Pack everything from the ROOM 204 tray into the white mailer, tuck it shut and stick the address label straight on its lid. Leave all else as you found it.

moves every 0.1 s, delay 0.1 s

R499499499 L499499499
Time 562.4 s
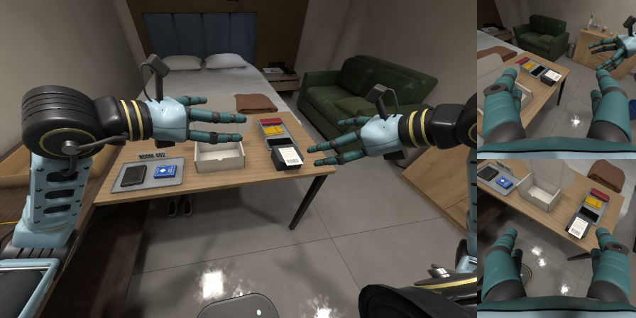C545 R560565330459567562576487564112t519434631i519566631m481566631r481434631e618589267 L491547328574531560565492424112t519566631i519434631m481434631r481566631e407590275

L500499498
L501500496498501497500
L504500493494503494500e496500497
L507500489488506489500e492498495
L509499484481508483500e488496493
L510497480474510477500e485496490
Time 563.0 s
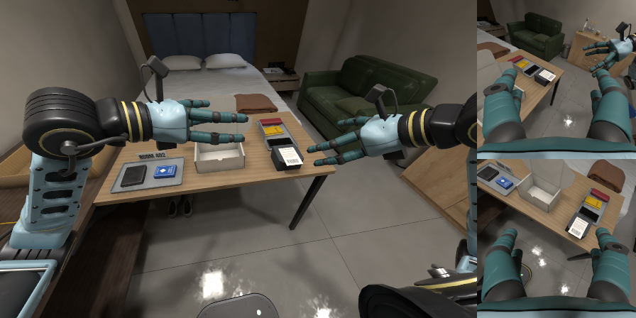C545 R560565330459567562576487564112t519434631i519566631m481566631r481434631e618589267 L493547326578530555561481423112t519566631i519434631m481434631r481566631e407590274

L509493476467511472500e482496488
L506487475459512467500e480494485
L501480477450512462500e478493483
L493471482442511457500e477492480
L483463492434510453500e476491479
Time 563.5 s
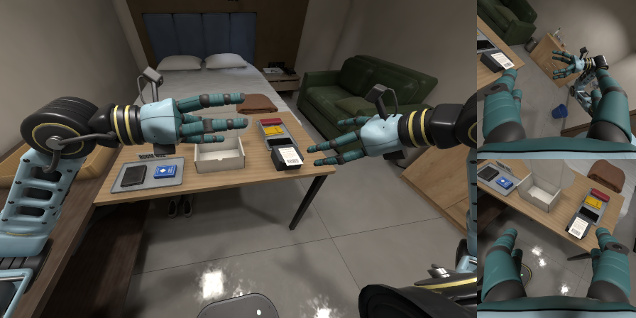C545 R560565330459567562576487564112t519434631i519566631m481566631r481434631e618589267 L497542316595514530529423443112t519566631i519434631m481434631r481566631e399587269

L471457505428508448500e476491476
L457455522422506445500e474488473
L442458540417503441500e475487471
L427468557414501438500e476485470
L413483570413498434500e478485469
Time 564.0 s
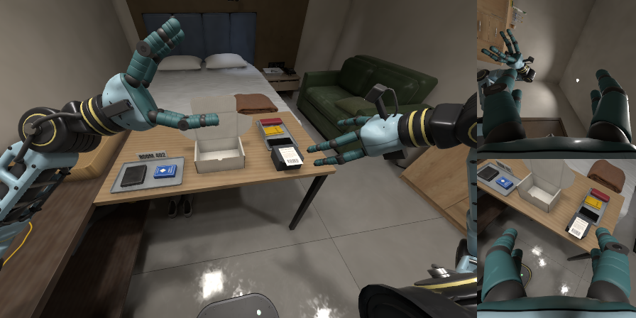C545 R560565330459567562576487564112t519434631i519566631m481566631r481434631e618589267 L482524323590470530459418540112t519566631i519434631m481434631r481566631e389582259

L402503577414495431500e480484469
L393525577417491429500e482483468
L390547568421487428500e484482468
L390566554425483428500e486481469
R500500498 L396579537430479430500e488480471
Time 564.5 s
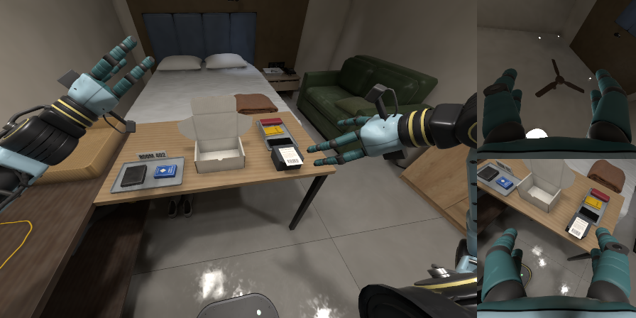C545 R560565330459567562576487564112t519434631i519566631m481566631r481434631e618589267 L441530353547467582437552558112t519566631i519434631m481434631r481566631e381575247

L405585518436476434500
L418586501442474439500
L432581486448474444500
L446573476455475451500
L458562471461477458500
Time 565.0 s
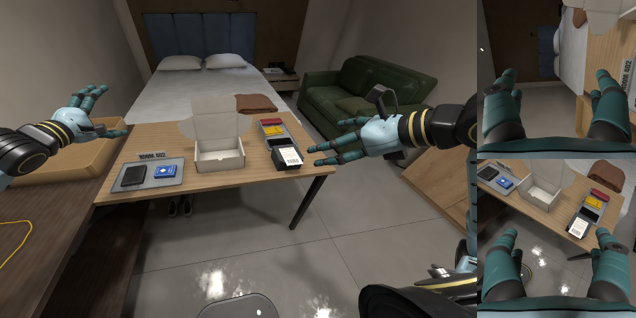C545 R560565330459567562576487564112t519434631i519566631m481566631r481434631e618589267 L405564359510523597509597476112t519566631i519434631m481434631r481566631e377568235

L470550470468479466500
L479538473475483473500
L487526479481487481500
L492516486488492488500
hold
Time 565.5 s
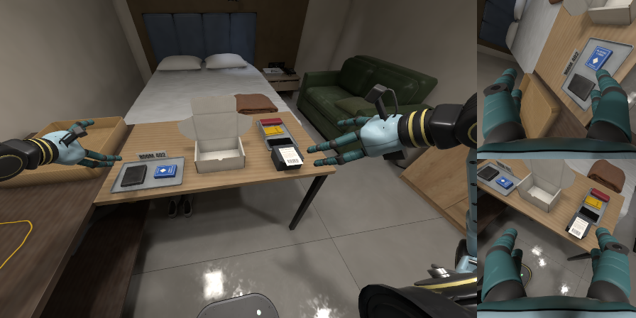C545 R560565330459567562576487564112t519434631i519566631m481566631r481434631e618589267 L394583348504555583555568452112t519566631i519434631m481434631r481566631e376563229

hold
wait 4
L501499498
hold
hold
hold
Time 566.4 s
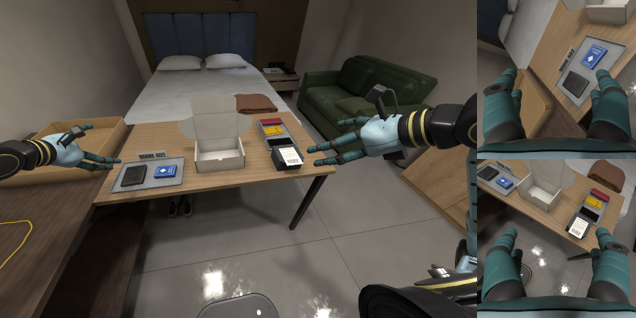C545 R560565330459567562576487564112t519434631i519566631m481566631r481434631e618589267 L394584347504558581558565451112t519566631i519434631m481434631r481566631e376563228

hold
B502499500
B508497500
B515495500
L501500501 B523493500
L501500502 B530490499
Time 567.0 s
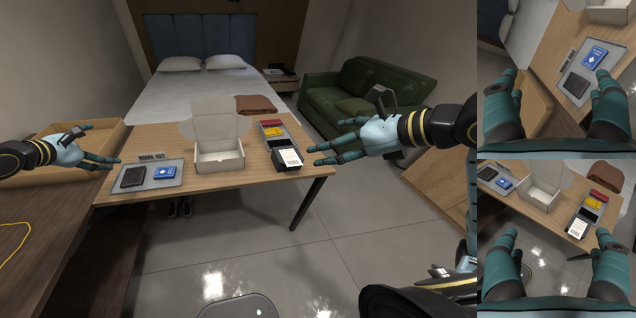C544 R560565331459567562576487564112t519434631i519566631m481566631r481434631e618589268 L394584348504558581558565451112t519566631i519434631m481434631r481566631e376563230

B537487499
B542485499
B548484499
B552482499
B557481499
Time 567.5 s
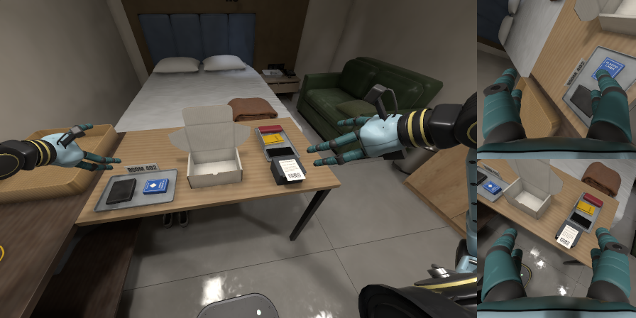C545 R560565331459567562576487564112t519434631i519566631m481566631r481434631e619589270 L394584347504558581558565451112t519566631i519434631m481434631r481566631e376563232

B560480499
B562479499
B563478499
B564478499
B564479499
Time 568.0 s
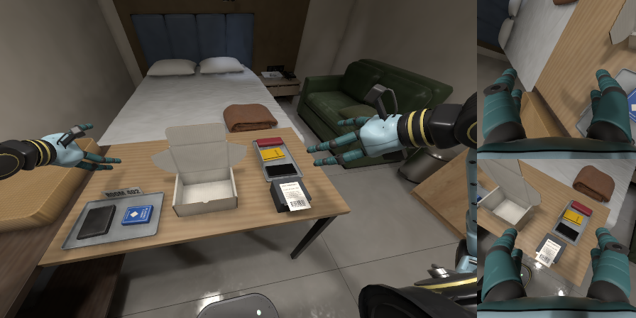C545 R560565330459567562576487564112t519434631i519566631m481566631r481434631e618589267 L394584347504558581558565451112t519566631i519434631m481434631r481566631e376563228

B563479499
B561479499
B558480499
B554482499
B550483499
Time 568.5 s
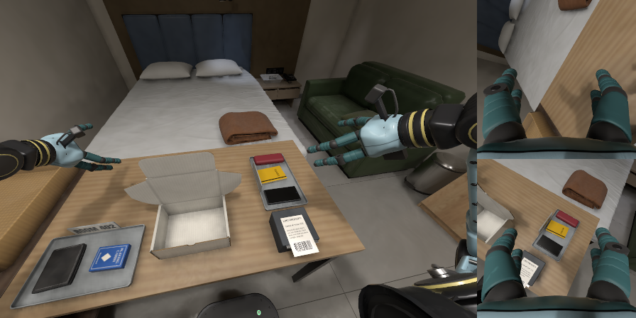C545 R560565330459567562576487564112t519434631i519566631m481566631r481434631e618589267 L394584347504558581558565451112t519566631i519434631m481434631r481566631e376563227

B545485499
B539487500
B532489500
B525491500
B518494499
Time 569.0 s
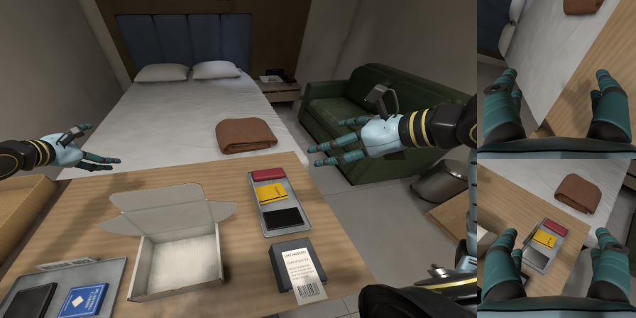C545 R560565330459567561576487564112t519434631i519566631m481566631r481434631e618589266 L394584346504558581558565451112t519566631i519434631m481434631r481566631e376562227

B511497500
hold
hold
hold
hold
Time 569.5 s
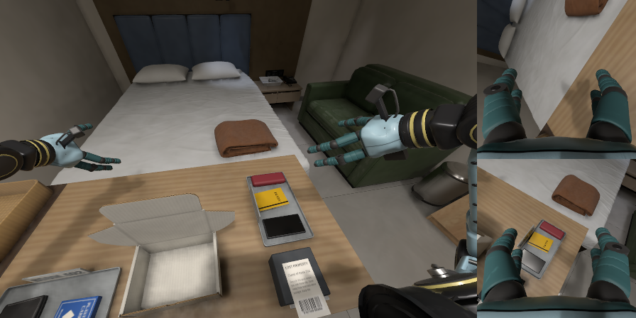C545 R560565330459567562576487564112t519434631i519566631m481566631r481434631e618589267 L394584347504558581558565451112t519566631i519434631m481434631r481566631e376562227

hold
hold
hold
hold
R500500499
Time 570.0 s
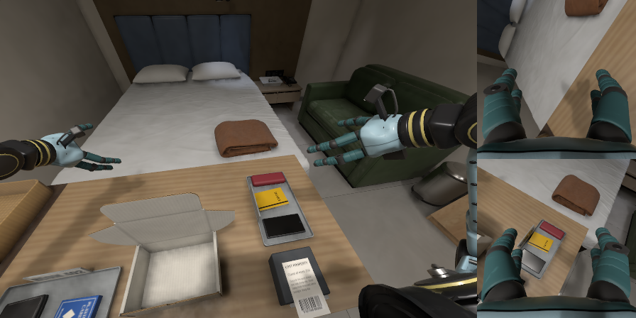C545 R560565330459567562576487564112t519434631i519566631m481566631r481434631e618589267 L394584347504558581558565451112t519566631i519434631m481434631r481566631e376563228

R499502501499498500500
R495507505498493499500e498501504
R490515510496487498500e496502508
R483524515495480497500e493504513
R476535519493474496500e492504516
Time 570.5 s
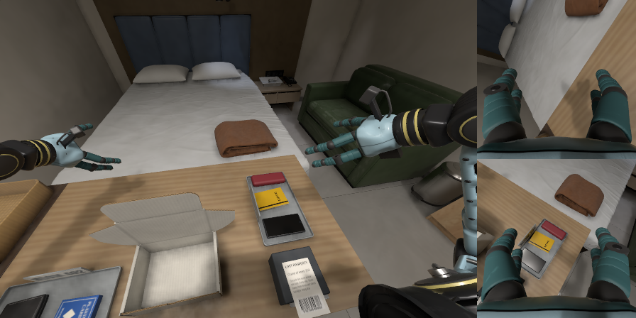C545 R559567332456569558571488569112t519434631i519566631m481566631r481434631e618589268 L394584347504558581558565451112t519566631i519434631m481434631r481566631e376563228

R470545521493468495500e489505520
R466554521493464495500e487505522
R463563518493461496500e486505523
R462569514494461496500e485503523
R464574509495462496500e485502522
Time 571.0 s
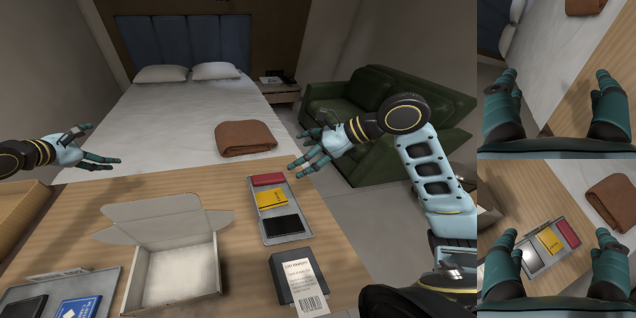C545 R546586340442577527534493594112t519434631i519566631m481566631r481434631e614590276 L394584347504558581558565451112t519566631i519434631m481434631r481566631e376563228

R469574504496465496500e486501521
R476570499497469496500e488499518
R483562496498474497500e490499515
R489551495499479498500e492498512
R494537495499485498500e494499509
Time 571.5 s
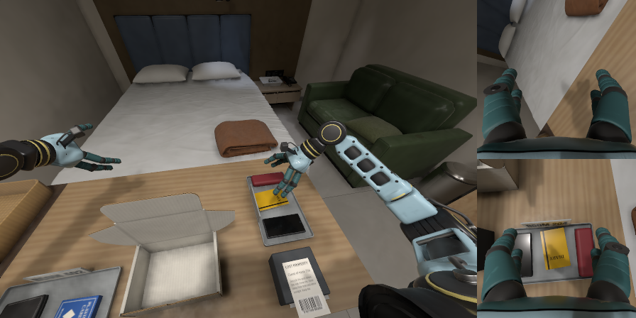C545 R534615341442581493486499599112t519434631i519566631m481566631r481434631e608591284 L394584347504558581558565451112t519566631i519434631m481434631r481566631e376563228

R498521496e497499505
R500509498
hold
hold
hold
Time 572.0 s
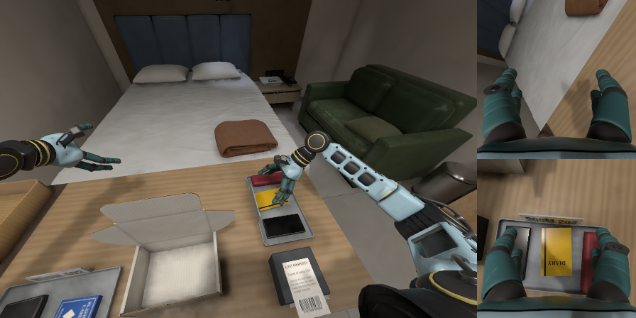C545 R533624340445582484473500596112t519434631i519566631m481566631r481434631e607590286 L394584347504558581558565451112t519566631i519434631m481434631r481566631e376563228

hold
hold
R500499498
R501499498
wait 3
R500501499t500506500i500494500m500494500r500506500
R500504499t500512500i500488500m500488500r500512500
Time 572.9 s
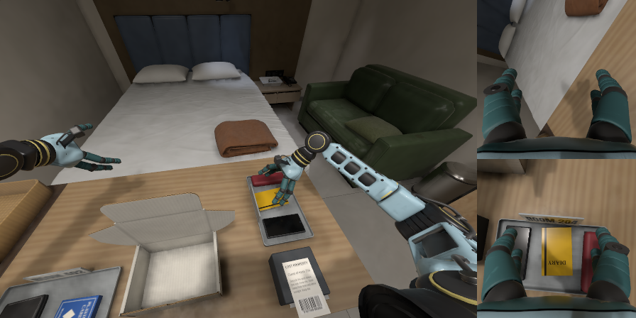C545 R533624339445582485473500596112t519434631i519566631m481566631r481434631e607590286 L394584347504558581558565451112t519566631i519434631m481434631r481566631e376563228

R500507498t500511500i500489500m500489500r500511500
R501510498t500503501i500495501m500495501r500505501
R501512499t500512502i500481502m500481502r500519502
R501513499501499500500t500503500i500495500m500495500r500505500
R500514499t500512500i500482500m500482500r500518500
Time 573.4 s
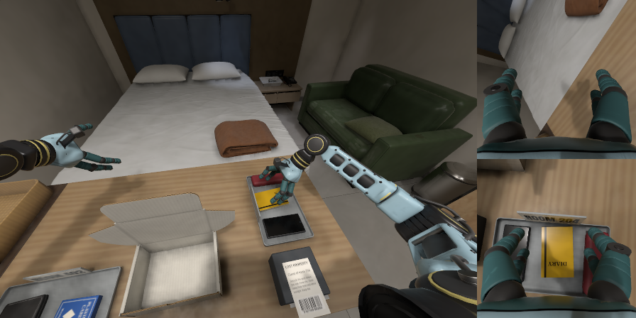C545 R533627339445582484473500596088t519447633i519552633m481552633r481448633e607591285 L394584347504558581558565451112t519566631i519434631m481434631r481566631e376563228

R500514499t500495498i500506498m500506498r500494498
R500515499i500508498m500508498r500492498
R501516499t500493499
R501521499
R501525499
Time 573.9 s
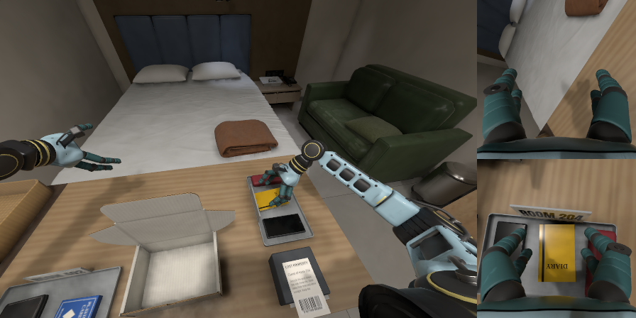C545 R533633339445582484472500596085t519448631i519549632m481549632r481451632e606593285 L394584347504558581558565451112t519566631i519434631m481434631r481566631e376563228

R500526499
R500524499
R501517499
R501512499
hold
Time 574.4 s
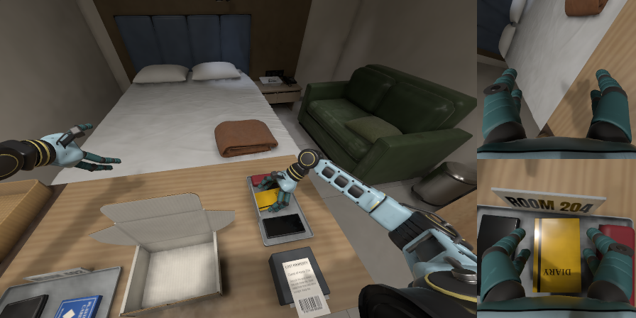C545 R533642339445582484472500596089t519447631i519552631m481552631r481448631e605596283 L394584347504558581558565451112t519566631i519434631m481434631r481566631e376563228

hold
hold
Rt500506500i500493501m500493501r500506501
Rt500512500i500489501m500489501
Ri500495500m500489500
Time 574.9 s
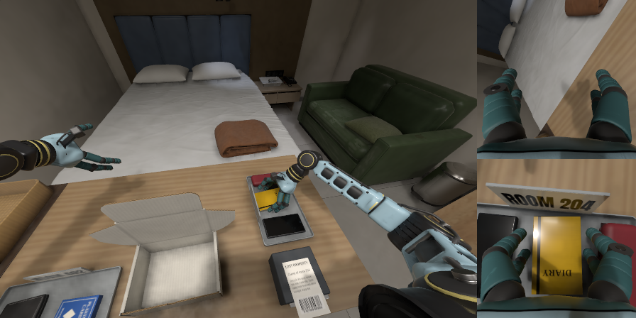C545 R533644340445582484473500596087t519448631i519551631m481552631r481448631e605596284 L394584347504558581558565451112t519566631i519434631m481434631r481566631e376563228

Rt500504500i500496500m500494501
Rt500502499i500496499m500499500r500506500
Rt500501500
Rt500504500i500496500m500493500r500507501
Rt500511499i500485499m500481499r500519500
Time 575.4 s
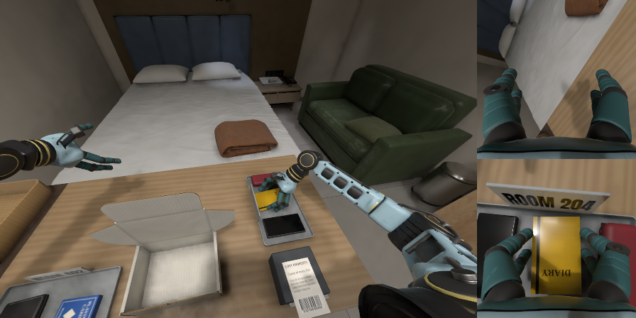C545 R533644340445582485473500596067t519459631i519541631m481547631r481450630e605596284 L394584347504558581558565451112t519566631i519434631m481434631r481566631e376563228

Rt500518498i500475497m500470497r500530499
Rt500496500i500503500m500496500r500508500
Rt500490501r500509501
Rr500510501
Rm500495501r500512501
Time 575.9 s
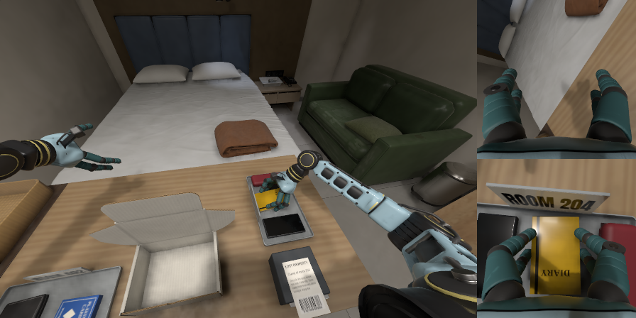C545 R533644340445582485473500596059t519461631i519536631m481545630r481452631e605596284 L394584347504558581558565451112t519566631i519434631m481434631r481566631e376563228

Rm500494501r500513500
Rm500493501r500514500
Rm500492501r500515500
Rm500491501r500516500
R500500500m500490501r500517500
R500496499r500518500
R500486499m500489500r500519500
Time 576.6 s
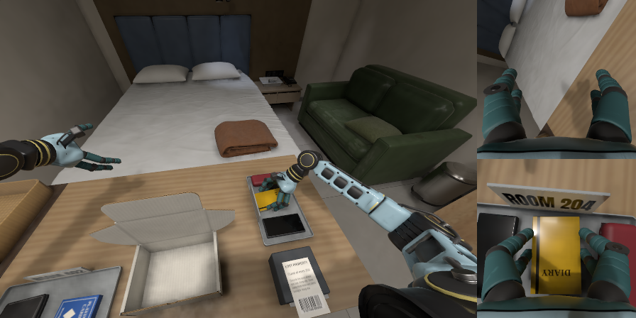C545 R533644340445582485473500596065t519459631i519540631m481545631r481454631e605596284 L394584347504558581558565451112t519566631i519434631m481434631r481566631e376563228

R500475499m500487500r500519499
R500463499m500485499r500518499
R501457499m500483499r500518499
R501460499m500482499r500519499
R500469499m500481499
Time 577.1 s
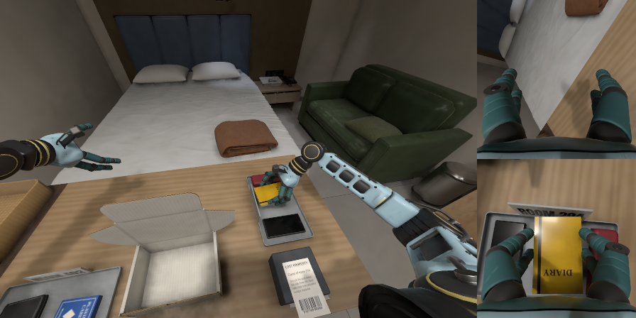C545 R533632339445582485473499596065t519459631i519540631m481547631r481456631e606593284 L394584347504558581558565451112t519566631i519434631m481434631r481566631e376563228

R500481499m500480499r500519498
Rm500479499r500520498
R501496499m500478498
Rm500477498r500521498
Rm500476498
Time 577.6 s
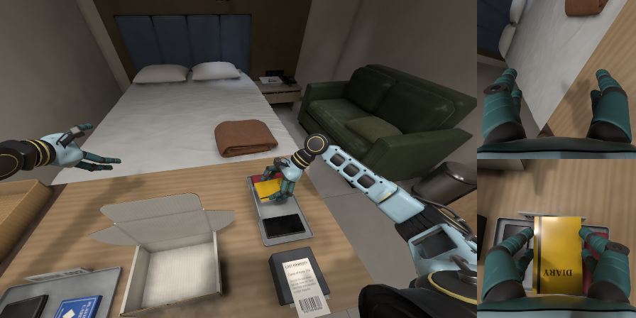C545 R533626339445582485473500596065t519459631i519540631m481547631r481456631e607591285 L394584347504558581558565451112t519566631i519434631m481434631r481566631e376563228

Rm500475498r500522498
R499496496m500474497r500523497
R496491491m500473497
R492480482m500472497r500524497
R487467472500501500500m500472497r500525497
R482457463m500471496
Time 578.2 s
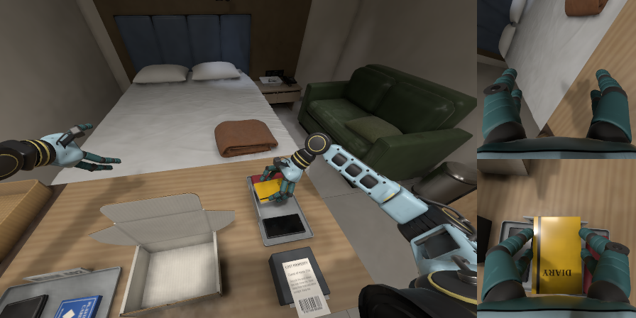C545 R532623337445582485473500596065t519459631i519540631m481546631r481455631e608590285 L394584347504558581558565451112t519566631i519434631m481434631r481566631e376563228

R479451457m500470496r500526496
R477449454m500469496r500527496
R476448453499501501500r500528496
R474449453m500468495
R473449453499501501500r500529496
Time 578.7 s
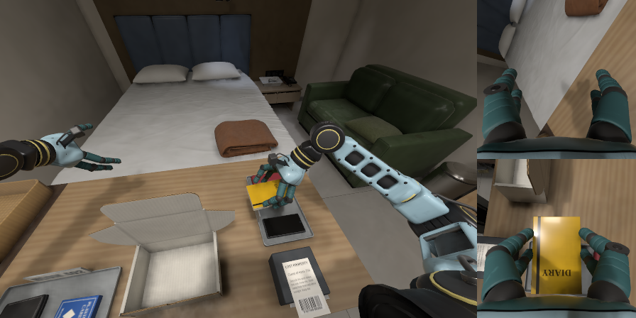C545 R523605321445582486474499597065t519459631i519540631m481545631r481455631e610586285 L394584347504558581558565451112t519566631i519434631m481434631r481566631e376563228

R471450453m500467495r500530496
R469452453499501500500m500466495r500531495
R465455453
R461459453m500465494r500532495
R455466453500501501500r500533495
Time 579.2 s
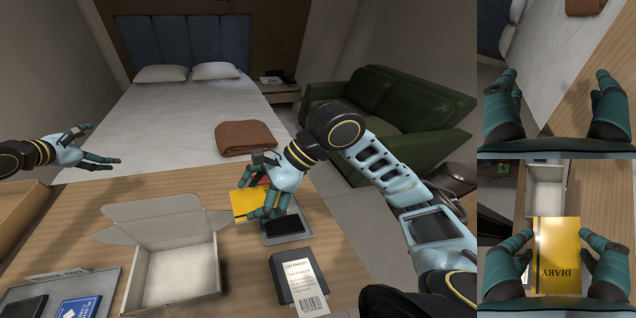C545 R509583301445582487476500597065t519459631i519540631m481545631r481455631e602583296 L394584347504558581558565451112t519566631i519434631m481434631r481566631e376563228

R450476453m500464494r500534494
R446490455500501501500m500463493
R445505457499501501500r500535494
R446521462m500462493r500536494
R449534468500501501500m500461493r500536493
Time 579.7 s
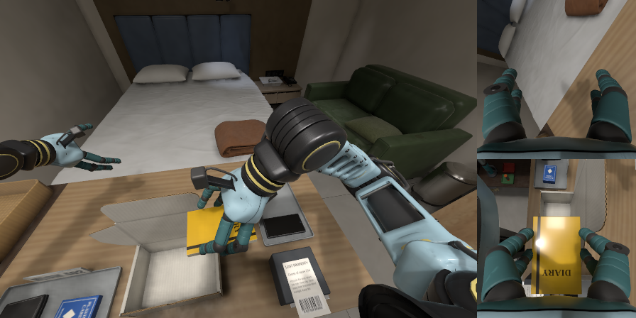C545 R489578283445583488478500598065t519459631i519541631m481545631r481455631e579578311 L394584347504558581558565451112t519566631i519434631m481434631r481566631e376563228

R453545475500501501500m500461492r500537493
R457552482m500460492r500538493
R460557489500501501500r500538492
R462560495500502501500m500459491r500539492
R465560500r500540492
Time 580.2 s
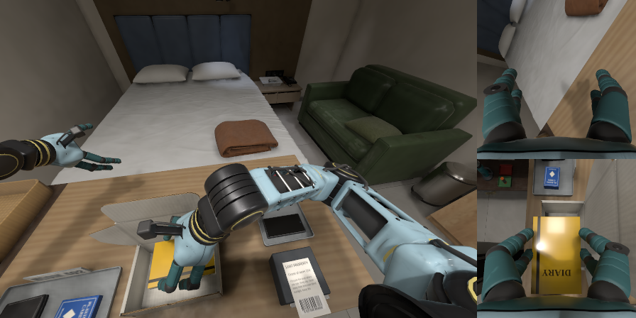C545 R470597275445582488479500598065t519459631i519541631m481545631r481455631e563584312 L394584347504558581558565451112t519566631i519434631m481434631r481566631e376563228

R469558503m500458491r500540491
R476549504m500457491r500541491
R484535503m500457490
R491521502m500456490r500542491
hold
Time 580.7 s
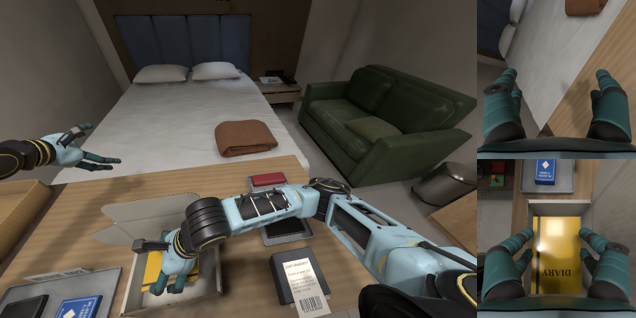C545 R459617276444582489481500598065t519459631i519541631m481544631r481455631e559593307 L394584347504558581558565451112t519566631i519434631m481434631r481566631e376563228

Rr500543491
Rr500543490
Rr500544490
hold
R501500499r500545490
R501504499
R501511500500501501500
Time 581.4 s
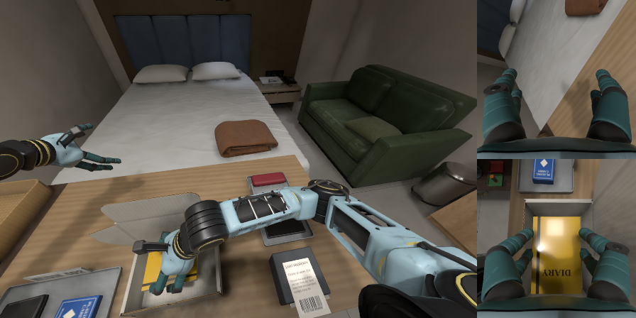C545 R458619276444582489481500598065t519459631i519541631m481544631r481455631e559594306 L394584347504558581558565451112t519566631i519434631m481434631r481566631e376563228

R501521500e506505497
R501531501
R501538500
R502541500
R502540499
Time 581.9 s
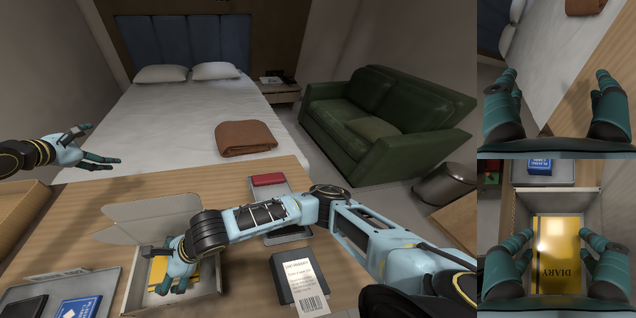C545 R457628277443582489482500598065t519459631i519541631m481545631r481455631e561596305 L394584347504558581558565451112t519566631i519434631m481434631r481566631e376563228

R502536499
R502528499
R502521499
R501513499
R501508499t500493500i500507500m500461493r500539493
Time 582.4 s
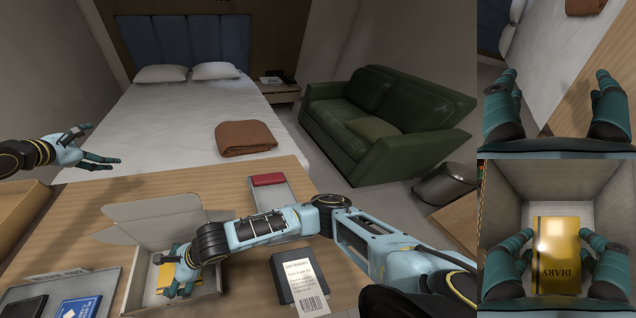C545 R458642277443582489482500598065t519459631i519541631m481545631r481455631e563601301 L394584347504558581558565451112t519566631i519434631m481434631r481566631e376563228

Rt500483500i500518500m500471500r500529500
R501501499i500516500m500473501r500527501
Rm500475502r500525502
Rm500477502r500522502
Rm500480501r500519501
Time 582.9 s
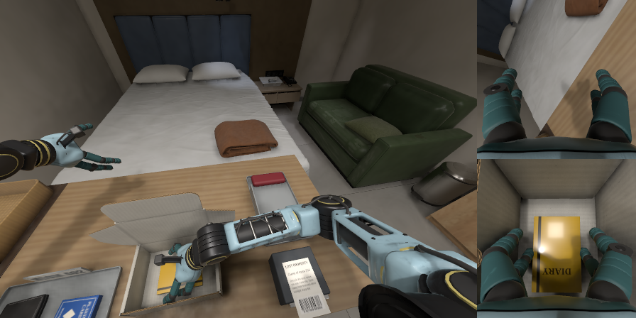C545 R458643277443582489482500598098t519443631i519557631m481546634r481455634e563602300 L394584347504558581558565451112t519566631i519434631m481434631r481566631e376563228

R500502499m500482501r500517501
R500495499m500485500r500514500
R500486499m500487500r500512500
R500471499m500490500r500509500e495489509
R501460499m500492500r500507500e494485512
R501466499m500495500r500505500
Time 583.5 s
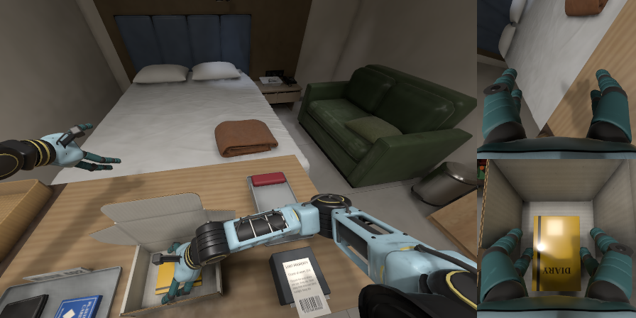C545 R458640277443582490482500598099t519442631i519557631m481546634r481454634e563601301 L394584347504558581558565451112t519566631i519434631m481434631r481566631e376563228

Rm500497499r500503499
Rm500500499r500501499
Rm500502499r500499499
Rm500503499r500497499
Rm500505499r500494499
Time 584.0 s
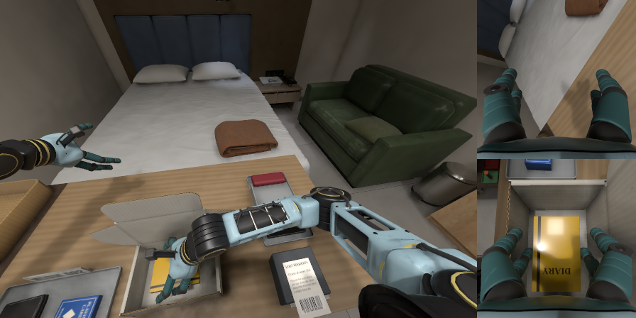C545 R458631277443582489482500598099t519442631i519557631m481547633r481453633e562598304 L394584347504558581558565451112t519566631i519434631m481434631r481566631e376563228

Rm500509498r500491498
R501493499m500508498r500492498
R502481499m500506499r500494499
R504465496
R508450492
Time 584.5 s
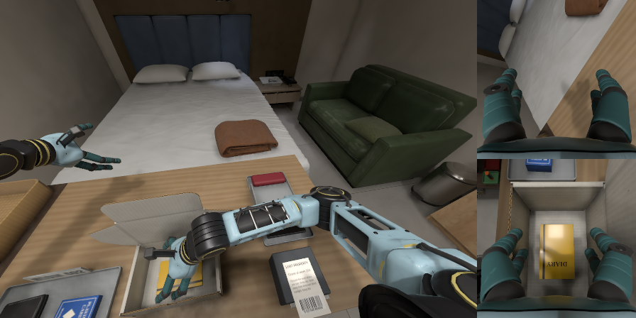C545 R458630277443582489482500598099t519442631i519557631m481556631r481444631e561597304 L394584347504558581558565451112t519566631i519434631m481434631r481566631e376563228

R513441486
R518436481e489477513
R523436480t500511500i500489500m500489500r500512500e489475512
R527436482500501499500t500507501i500490502m500490502r500510502e490473513
R530437488t500503500i500497500m500497500r500503500
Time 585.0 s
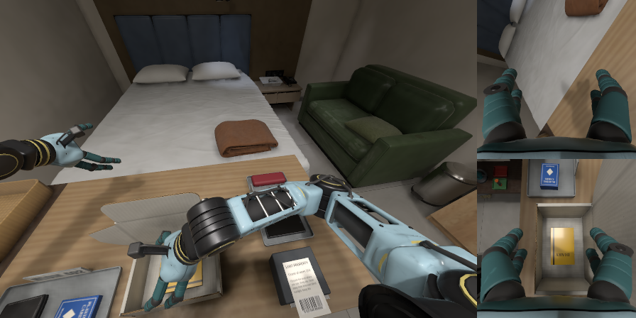C545 R463607272443581490482500598094t519445631i519555631m481556631r481444631e558590309 L394584347504558581558565451112t519566631i519434631m481434631r481566631e376563228

R533438496t500504499i500497499m500497499r500503499
R536441507t500503499i500498499m500499499r500501499
R540446517t500504499i500497499m500497499r500503499
R544454527t500507500i500491500m500491500r500509500
R547463535500500500500t500516500i500477499m500477499r500523499
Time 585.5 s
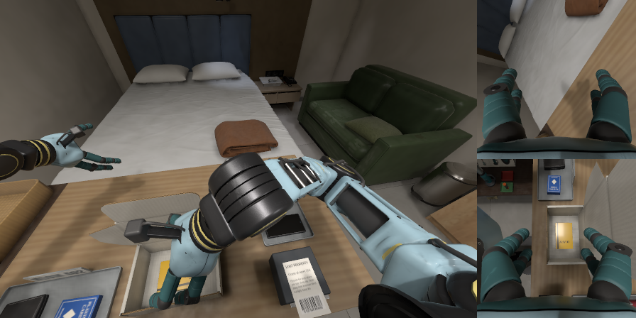C545 R476582272443582490483500599079t519453631i519548631m481549631r481451631e560579313 L394584347504558581558565451112t519566631i519434631m481434631r481566631e376563228

R549475541t500499500i500501500m500501500r500501500
R551489544i500507500m500506500r500494500
R552504544t500491500r500489500
R552518543
R550529540
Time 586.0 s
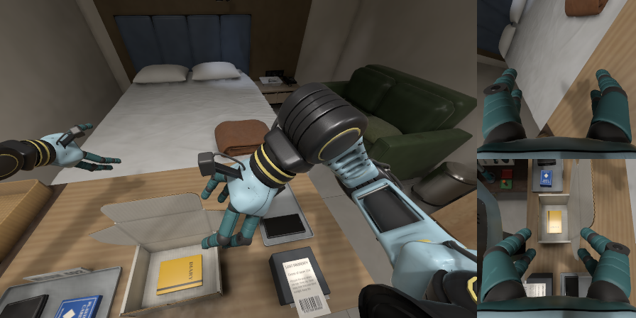C545 R495573288443581490483500599074t519455631i519544631m481544631r481456631e580580310 L394584347504558581558565451112t519566631i519434631m481434631r481566631e376563228

R548538536e558523453
R546545532m500501500e555519447
R545550528e551513444
R544554524e547506442
R543556520
